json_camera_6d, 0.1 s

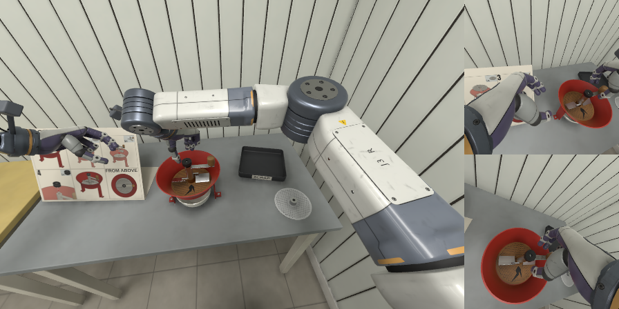R -153 -5 536, 0 74 67, 33 -63 70, 49, tips 15 15 124, 24 79 126, 6 79 125, -10 40 66, -22 39 60. L -361 -5 487, 64 52 57, 12 66 -74, 45, tips 15 -17 124, 24 -77 126, 6 -77 125, -10 -40 66, -21 -39 59. Base. Camera 1397, 0 -74 -67
{"right": {"position": [-0.153, -0.005, 0.536], "rotation": [-0.943, -0.222, 0.249, 0.333, -0.631, 0.701], "gripper": 0.049, "thumb": [0.015, 0.015, 0.124], "index": [0.024, 0.079, 0.126], "middle": [0.006, 0.079, 0.125], "ring": [-0.010, 0.040, 0.066], "little": [-0.022, 0.039, 0.060]}, "left": {"position": [-0.361, -0.005, 0.487], "rotation": [0.756, -0.543, -0.365, 0.119, 0.663, -0.739], "gripper": 0.045, "thumb": [0.015, -0.017, 0.124], "index": [0.024, -0.077, 0.126], "middle": [0.006, -0.077, 0.125], "ring": [-0.010, -0.040, 0.066], "little": [-0.021, -0.039, 0.059]}, "base": [0.000, 0.000, 0.000]}

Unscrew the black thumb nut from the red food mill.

{"right": {"position": [-0.154, -0.002, 0.542], "rotation": [-0.943, -0.223, 0.247, 0.333, -0.632, 0.700], "gripper": 0.050, "thumb": [0.015, 0.015, 0.124], "index": [0.024, 0.079, 0.126], "middle": [0.006, 0.080, 0.125], "ring": [-0.009, 0.040, 0.066], "little": [-0.021, 0.039, 0.060]}, "left": {"position": [-0.361, -0.005, 0.487], "rotation": [0.756, -0.544, -0.365, 0.120, 0.663, -0.739], "gripper": 0.045, "thumb": [0.015, -0.017, 0.124], "index": [0.024, -0.077, 0.126], "middle": [0.007, -0.078, 0.125], "ring": [-0.010, -0.040, 0.066], "little": [-0.021, -0.039, 0.059]}, "base": [0.000, 0.000, 0.000]}
